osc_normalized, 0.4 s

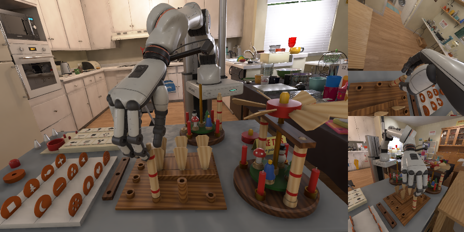R 795 -472 171, 1 -2 -100, 67 -74 2, 34, tips 21 39 177, 34 94 178, 9 94 178, -14 57 94, -31 56 84. Base. Camera 1154 -481 371, -92 19 -35, 23 97 -8

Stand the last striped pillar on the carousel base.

[0.004, -0.003, -0.100, 0.000, 0.000, 0.000, 0.50, 0.000, 0.000, 0.000, 0.000, 0.000, 0.000, 0.000, 0.000, 0.000, 0.000, 0.000, 0.000, 0.000, 0.000, 0.000, 0.000, 0.000, 0.000]
